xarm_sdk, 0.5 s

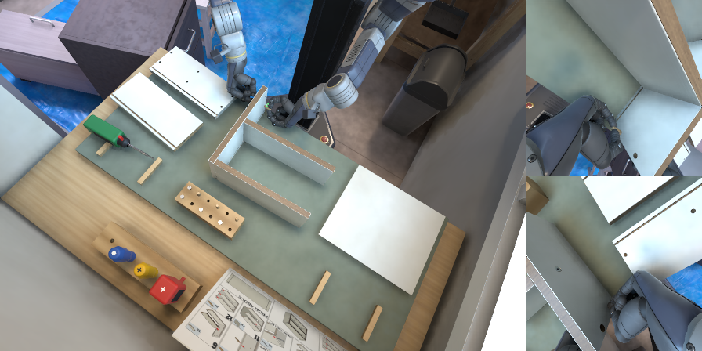R 327 -24 70, -4 86 -50, 36 -45 -82, 0, tips 21 44 80, 17 48 125, 6 43 75, -10 40 67, -23 39 59. L 319 13 60, 6 -96 -26, -32 -26 91, 0, tips 18 -36 106, 19 -55 108, 6 -45 64, -10 -42 57, -22 -41 52. Base. Camera 786 240 840, -33 -14 -93, -55 83 7
right.set_servo_cartesian([327.4, -23.7, 70.0, -121.5, -16.9, 13.0])
right.set_gripper_position(0)
right.move_thumb(21.3, 44.2, 80.2)
right.move_index(17.2, 48.0, 124.6)
right.move_middle(5.9, 43.2, 74.6)
right.move_ring(-9.6, 40.1, 66.6)
right.move_little(-22.6, 38.6, 59.4)
left.set_servo_cartesian([319.1, 12.9, 60.2, 105.8, -19.0, -1.9])
left.set_gripper_position(0)
left.move_thumb(18.1, -35.7, 105.5)
left.move_index(19.2, -54.7, 108.2)
left.move_middle(6.4, -44.8, 64.4)
left.move_ring(-10.2, -42.2, 57.4)
left.move_little(-21.8, -41.2, 51.9)
base.move(0.0, 0.0, 0.0)

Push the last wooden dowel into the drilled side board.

right.set_servo_cartesian([327.5, -23.9, 70.1, -121.5, -16.9, 13.0])
right.move_thumb(21.3, 44.1, 80.0)
right.move_index(17.3, 48.0, 125.0)
right.move_middle(5.9, 43.1, 75.0)
right.move_ring(-9.6, 40.2, 66.5)
right.move_little(-22.3, 38.3, 60.0)
left.set_servo_cartesian([318.8, 7.0, 60.8, 105.7, -18.8, -2.0])
left.set_gripper_position(2)
left.move_thumb(20.0, -41.9, 102.4)
left.move_index(20.2, -47.9, 104.2)
left.move_middle(6.4, -44.8, 63.4)
left.move_ring(-10.5, -41.7, 57.2)
left.move_little(-21.3, -40.8, 52.1)
base.move(0.0, -0.1, 0.0)
